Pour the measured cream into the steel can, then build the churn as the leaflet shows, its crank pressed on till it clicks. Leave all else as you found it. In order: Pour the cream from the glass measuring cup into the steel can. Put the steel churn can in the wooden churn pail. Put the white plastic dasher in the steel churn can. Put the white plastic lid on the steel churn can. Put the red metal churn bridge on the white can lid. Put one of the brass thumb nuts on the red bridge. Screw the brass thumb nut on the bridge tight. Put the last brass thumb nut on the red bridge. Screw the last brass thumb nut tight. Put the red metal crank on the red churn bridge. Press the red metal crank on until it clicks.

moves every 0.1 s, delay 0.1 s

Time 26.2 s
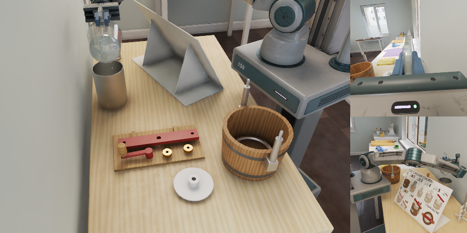C541 R444595463518495402402500482015e516567535

R504506483517500503500
R504508482518500503500
R504508481518500503500
R504509482518500504500
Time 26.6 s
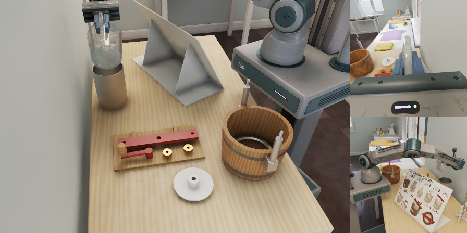C541 R446599457518518403402500482015e516558531

R504509482518500504500
R504508483518500504500
R504505483517500503500
R505505481513500503500
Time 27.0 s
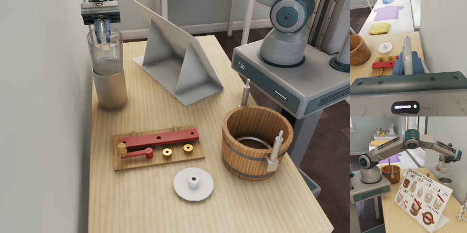C541 R447603448516547413402500482015e518544520

R508508477510500502500
R511511468510500502500
R514515459512500502500
R516517454513500503500
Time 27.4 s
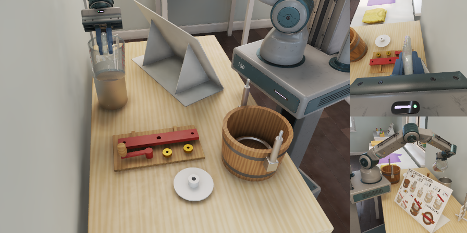C541 R451607437515558420402500482015e519539513

R516518453513500503500
R516517454514500503500
R517517454514500503500
R517517453514500503500
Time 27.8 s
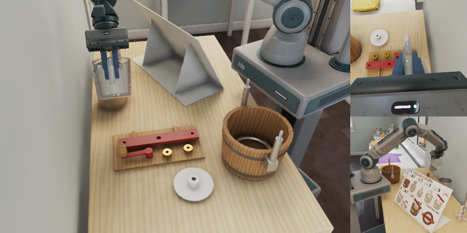C541 R458617414512575435402500481015e519532493

R517517453514500503500
R516516453514500503500
R516516453514500503500
R516516454513500503500
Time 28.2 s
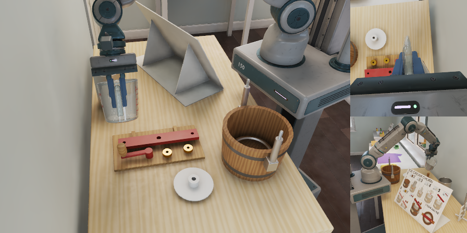C541 R465625394510587452402500481015e520531472

R516517454513500503500
R516517454512501503500
R516518454512501503500
R516521456512500503500
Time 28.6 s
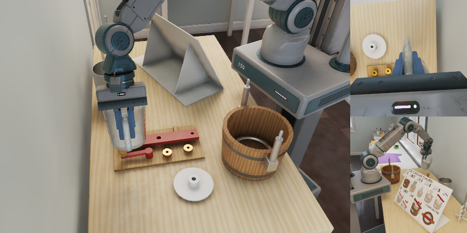C541 R471632377506594466402500482015e522534455

R515524457513500503500
R514529460515500503500
R513532464516500503500
R510536473517500504500
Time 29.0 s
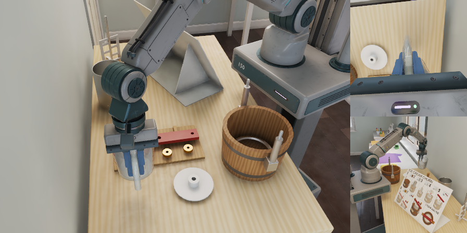C541 R477645357503599489402501481015e527551427

R506538482518500504500
R503536491514500503500
R501532498509500502500
R500523502
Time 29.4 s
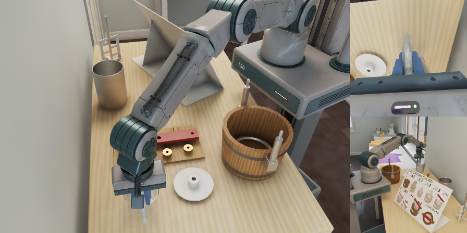C541 R479659351499600507402501481015e530569414

R500516502
R501511500
R500508500501500501500
R500503501
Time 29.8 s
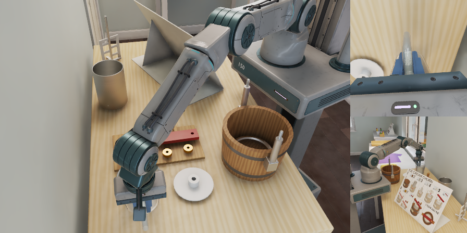C541 R479667352498600509402500481015e530576412

R500503501501500500500
hold
hold
R500501501
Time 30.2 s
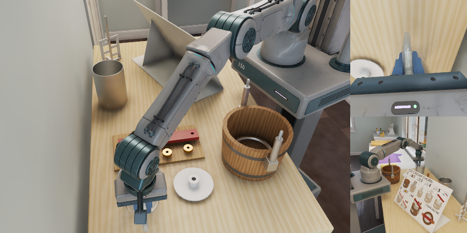C541 R479667351498599511402500481015e530578411

hold
hold
hold
hold
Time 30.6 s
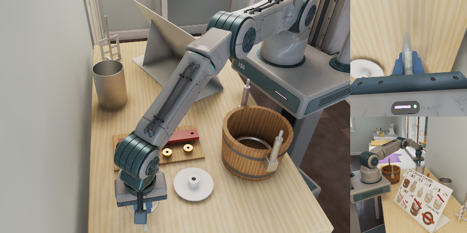C541 R479667351498599511402500481015e530578411

R500498500500500500500
hold
hold
hold
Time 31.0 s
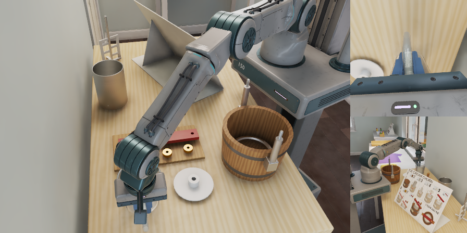C541 R479667351498599511402500481015e530578411

R500500500500500500533
hold
hold
hold
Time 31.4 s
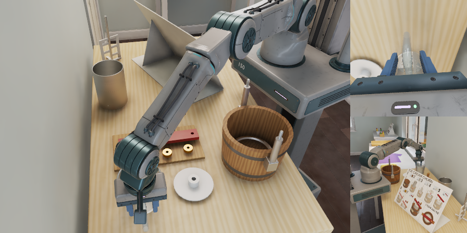C541 R479667351498599511402500481048e530578411

R500499501
R500491500
R500481499499500500500
R501471498
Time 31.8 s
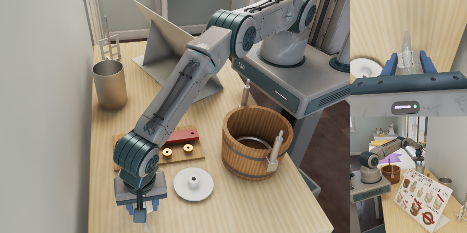C541 R479663351498599510402500481048e530575412

R501467498
R500473498500503500500
R500484500500506500500
R498490506500511499500
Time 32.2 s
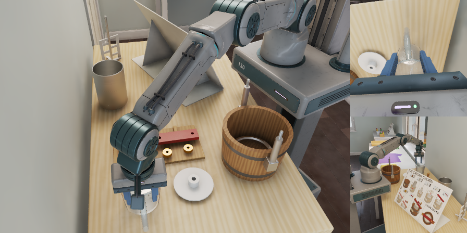C541 R479653351498599510401500485048e531570413

R496490512499515499500
R493490522499518500500
R491490530499519500497
R488489539499518500500
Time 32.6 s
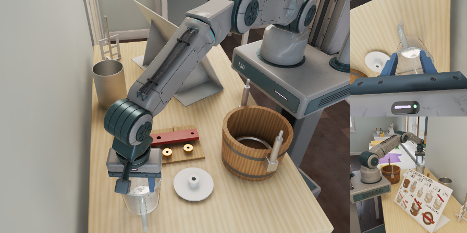C541 R477648359501600509401500510046e530561418

R485490546499518500500
R483491551499517500500
R483492551499515500500
R483492550499515500500
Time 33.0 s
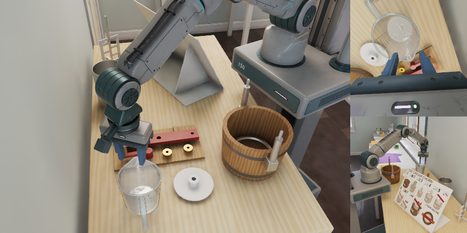C541 R470645380502600507406500535045e527547429

R484493549499516500500
R484494548499517500497
R485495547500518501500
R485494546500519501500
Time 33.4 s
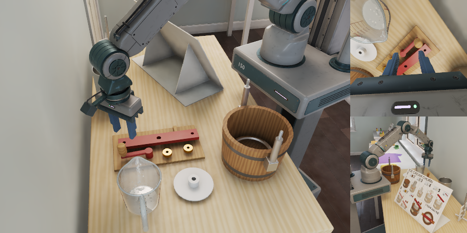C541 R463642400503600504418500557042e525539440

R485494545499519501500
R484494546499519500500
R484494546499519500500
R485495545499519501497
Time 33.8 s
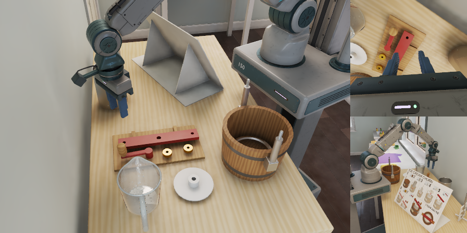C541 R458640417503600502435500576042e524535446

R484494545500519501500
R485494546500519501500
R484495546500519501500
R485495546500519501500
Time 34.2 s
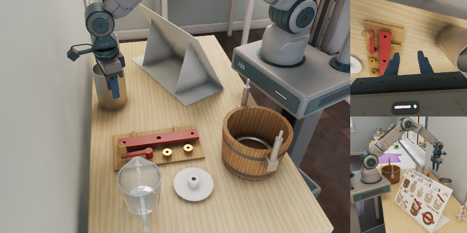C541 R451637437502600501459500591039e523533455

R485494546500519501500
R485494543499518501497
R486495540500516501500
R489497531500513501500
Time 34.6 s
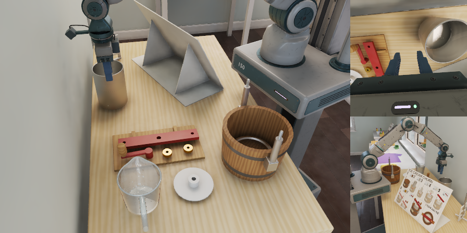C541 R445635458501600500487500599036e520532464

R492498522500509501500
R496499511
R499499504500502500500
hold
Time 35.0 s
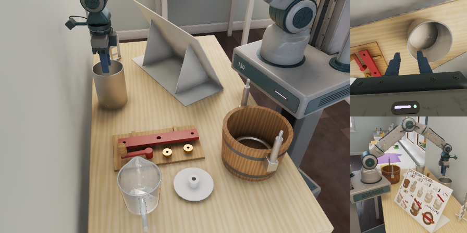C541 R442634464500600500496500600036e519533466

hold
hold
hold
R500500499
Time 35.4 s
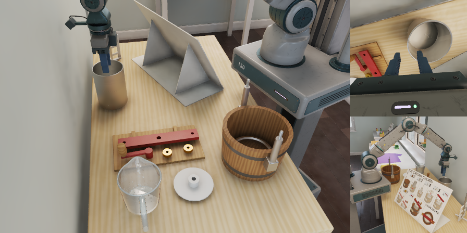C541 R442634464500600500496500600036e519533466

R500501499
hold
hold
hold
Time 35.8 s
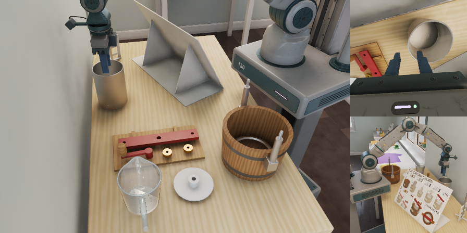C541 R442634464500600500496500600036e519533466

hold
hold
hold
hold
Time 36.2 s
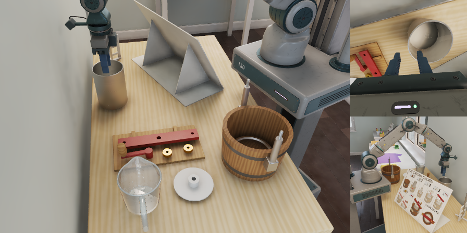C541 R442634464500600500496500600036e519533466

hold
R497507500
R494515500
R494523500
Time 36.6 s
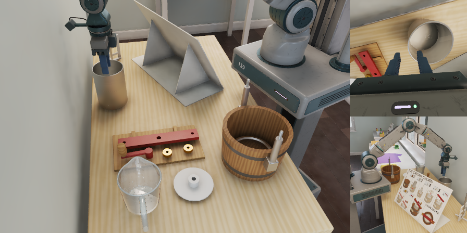C541 R441638464500600500496500600036e517535466

R496526499
R499525499
R499520500
R500515500
